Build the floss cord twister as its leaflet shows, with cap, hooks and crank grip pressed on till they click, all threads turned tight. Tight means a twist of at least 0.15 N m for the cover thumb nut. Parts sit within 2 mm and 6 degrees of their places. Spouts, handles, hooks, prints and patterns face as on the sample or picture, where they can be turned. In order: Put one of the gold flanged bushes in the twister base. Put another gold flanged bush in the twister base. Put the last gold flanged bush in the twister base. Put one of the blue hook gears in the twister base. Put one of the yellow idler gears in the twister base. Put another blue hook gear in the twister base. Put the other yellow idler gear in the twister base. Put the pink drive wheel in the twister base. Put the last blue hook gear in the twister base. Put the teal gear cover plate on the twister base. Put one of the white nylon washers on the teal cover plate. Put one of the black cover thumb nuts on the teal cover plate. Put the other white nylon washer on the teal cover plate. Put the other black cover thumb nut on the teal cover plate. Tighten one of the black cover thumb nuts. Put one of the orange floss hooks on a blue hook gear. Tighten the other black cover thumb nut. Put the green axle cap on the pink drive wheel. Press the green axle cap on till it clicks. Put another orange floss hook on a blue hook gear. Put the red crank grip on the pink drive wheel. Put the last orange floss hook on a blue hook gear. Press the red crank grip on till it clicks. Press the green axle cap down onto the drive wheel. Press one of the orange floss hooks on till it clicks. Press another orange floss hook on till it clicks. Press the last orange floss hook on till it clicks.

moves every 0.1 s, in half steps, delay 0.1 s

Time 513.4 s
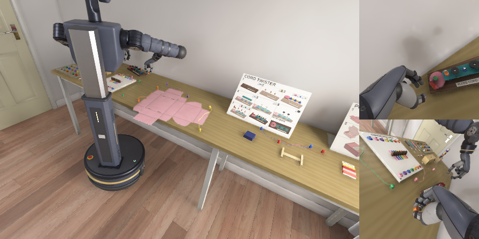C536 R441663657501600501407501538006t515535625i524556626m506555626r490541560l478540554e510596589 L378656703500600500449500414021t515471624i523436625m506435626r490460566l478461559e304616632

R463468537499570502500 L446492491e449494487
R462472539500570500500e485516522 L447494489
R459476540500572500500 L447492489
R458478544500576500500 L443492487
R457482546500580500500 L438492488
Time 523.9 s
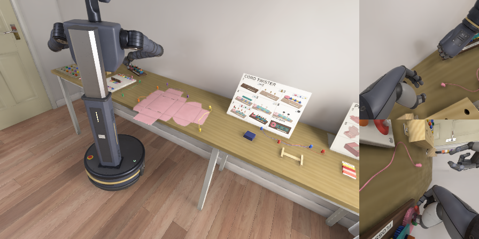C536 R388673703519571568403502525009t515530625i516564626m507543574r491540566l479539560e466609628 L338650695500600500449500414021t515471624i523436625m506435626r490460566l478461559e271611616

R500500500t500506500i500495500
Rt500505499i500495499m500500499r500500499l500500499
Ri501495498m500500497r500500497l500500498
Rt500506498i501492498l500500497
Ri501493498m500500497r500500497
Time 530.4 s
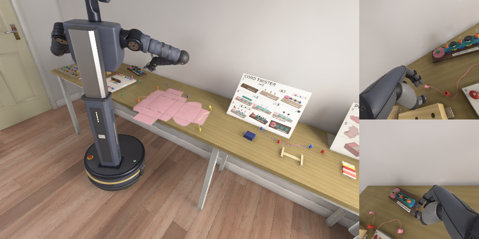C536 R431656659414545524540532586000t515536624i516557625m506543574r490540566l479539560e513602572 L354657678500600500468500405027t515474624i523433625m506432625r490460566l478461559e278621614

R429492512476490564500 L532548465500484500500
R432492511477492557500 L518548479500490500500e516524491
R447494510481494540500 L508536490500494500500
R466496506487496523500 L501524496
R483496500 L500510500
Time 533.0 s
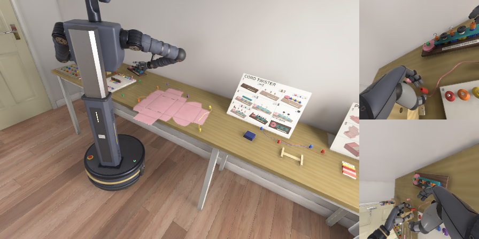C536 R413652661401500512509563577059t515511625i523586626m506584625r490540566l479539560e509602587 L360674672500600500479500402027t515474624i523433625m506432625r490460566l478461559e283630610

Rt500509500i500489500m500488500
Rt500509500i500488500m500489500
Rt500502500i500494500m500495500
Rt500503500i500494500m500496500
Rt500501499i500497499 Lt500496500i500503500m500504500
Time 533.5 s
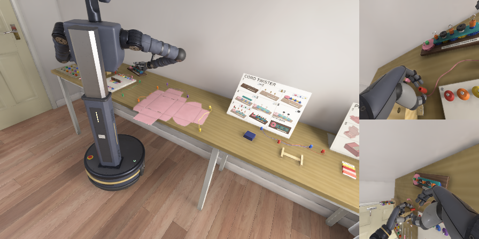C536 R413652661401500512509563577032t515523625i523571626m506569625r490540566l479539560e509602587 L360675672500600500479500402027t515474624i523433625m506432625r490460566l478461559e283630610

Rt500503500m500499500 Lt500495500m500505500
Rt500504499i500497499m500498499 Lt500495500i500504500m500505500
Rt500501500i500499500m500500499 Lt500496500i500504500m500505500
Rt500503499i500499500m500498499r500500499l500501499 Lt500496500m500505500
Rt500499501i500501501m500501501r500501500l500501500 Lt500496500i500504500m500505500
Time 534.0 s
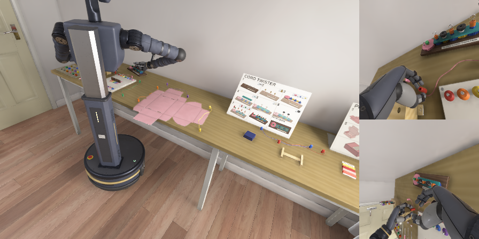C536 R413652661401500512509563577026t515527624i523567625m506567625r490540566l479539560e509602587 L360675672500600500479500402015t515469624i524437625m506439625r490460566l478461559e283630610

Rm500501501r500500501 Lt500496500i500504500m500505500
Rr500500501 Lt500496500i500504500m500505500
Lt499500500i500504500m500501499
Li500504500m500500499
Li500505500
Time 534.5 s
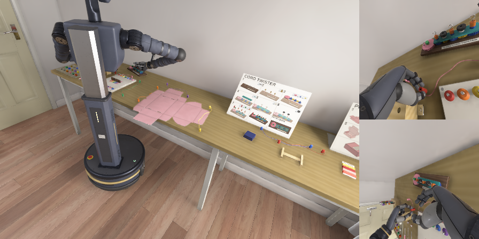C536 R413652661401500512509563577028t515526625i523568626m506568625r490540566l478540560e509602587 L360675672500600500479500402008t515466625i524443625m506443626r490460566l478461559e283630610

Lt500496499i500500499m500502500
Lt501492498i500500499m500504499r500499498l501500499
Lt501493498m500503499r500500497l501500497
hold
Lt500496499i499502500r500500497
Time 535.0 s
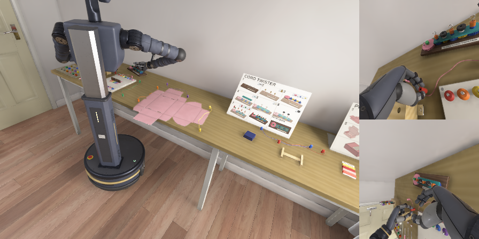C536 R413652661401500512509563577028t515526625i523568626m506568625r490540566l478540560e509602587 L360675672500600500479500402006t515464624i524443625m506443626r490460564l479461557e283630610

Ll500499498
hold
Lr499499498
L500494500
L500486500
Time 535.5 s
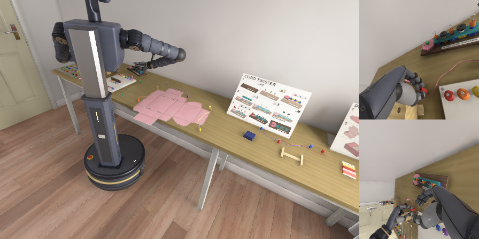C536 R413652661401500512509563577028t515526625i523568626m506568625r490540566l478540560e509602587 L360675672500600500479500402007t515465624i524443626m506443625r490459561l479460555e283630610

L500472500
L500464500
L500474500
hold
hold
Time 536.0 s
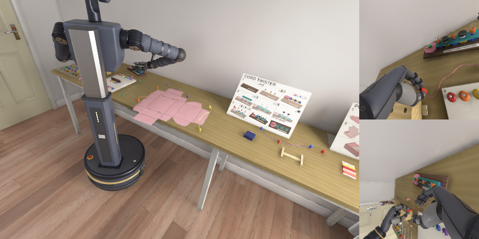C536 R413652661401500512509563577028t515526625i523568626m506568625r490540566l478540560e509602587 L360669672500600500479500402007t515465624i524443626m506443625r490459561l479460555e283628611

hold
L506494500499500497500
L515488501498500495500
L529476502498500489500
L544466502496500482500
L559452503494498470500e518500515
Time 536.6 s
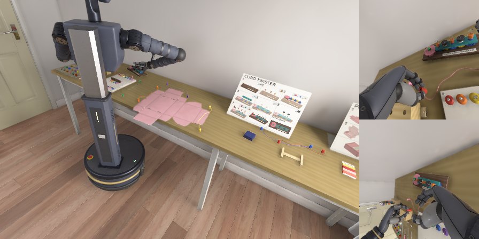C536 R413652661401500512509563577028t515526625i523568626m506568625r490540566l478540560e509602587 L365665672506600499479500402007t515465624i524443626m506443625r490459561l479460555e285629613

L566444501492498459500
L564442500490498452500
L559444496488498446500
L551448494489496443500
L544452491489496438500
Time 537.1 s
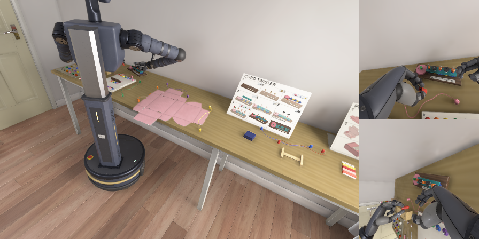C536 R413652661401500512509563577028t515526625i523568626m506568625r490540566l478540560e509602587 L383650672546588491481500402007t515465624i524443626m506443625r490459561l479460555e288632612

L537458486489496438500
L532466484490496436500
L524478481490498436500t501496499m500504498
L518488479490498436500t501495499i500503499
L512506479490498441500r500499499l500500499e488522446
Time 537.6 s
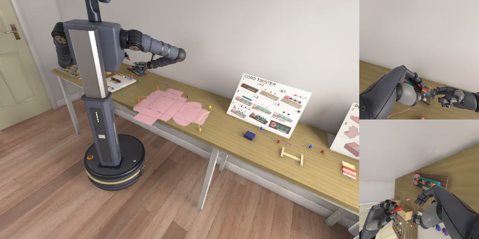C536 R413652661401500512509563577028t515526625i523568626m506568625r490540566l478540560e509602587 L393640668587548486484500401007t516465624i524443626m506444625r490459561l479460555e288641599

L510522478493498444500e476504468
L504530482495498456500e469486493
L498534493496496471500e484490498
L497536501496496482500e513518477
L501536498497498486500t499496499i499502499m500502499e545548448
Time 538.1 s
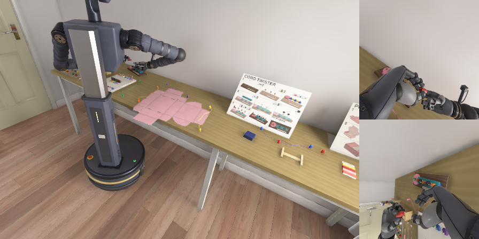C536 R413652661401500512509563577028t515526625i523568626m506568625r490540566l478540560e509601587 L395645664599510487487500401006t516465625i524443625m506444625r490458560l478460554e285642593

L500532494499500487500e560556435
L500528496500500489500e554542447
L499524497499498491500l501500501e539526465
L500514500e521512482
Le508504495
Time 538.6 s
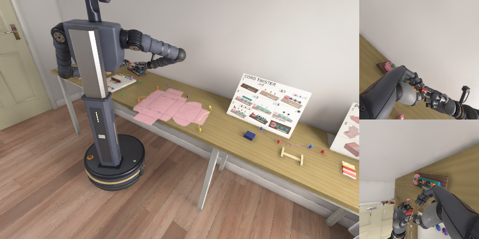C536 R413652661401500512509563577028t515526625i523568626m506568625r490540566l478540560e509601587 L395652663599500488488500401007t516465625i524443625m506444625r490458560l479460554e297651582

L500500500
hold
R498500499
R489500500
R480500501
R474500501
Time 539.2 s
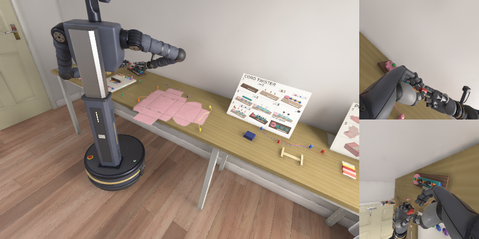C536 R411652661401500512509563577028t515526625i523568626m506568625r490540566l478540560e508604587 L395652663599500488488500401007t516465625i524443625m506444625r490458560l479460555e297652581

R470500501
R471500502
R476500502
R482500502
R485500501
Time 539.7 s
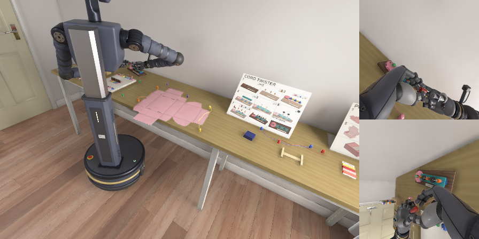C536 R405652662401500512509563577028t515526625i523568626m506568625r490540566l478540560e505611587 L395652663599500488488500401007t516465625i524443625m506444625r490458560l479460555e297652582

R491500501
hold
hold
Rt500506500i500494500m500495500
Rt500507500
Ri500493500m500495500
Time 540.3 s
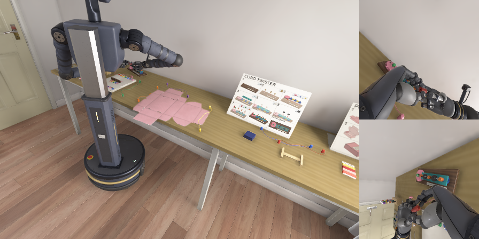C536 R403652662401500512509563577023t515528625i523566626m506566626r490540566l478540560e505612587 L395652663599500488488500401007t516465625i524443625m506444625r490458560l479460555e297652582

Rt500506500i500493500m500494500
Rt500506500i500493500m500495500
Rt500505499i500495499m500494499
Rm500499499r500500499
Rt500506498i499496498m500499499r500500497l501500498
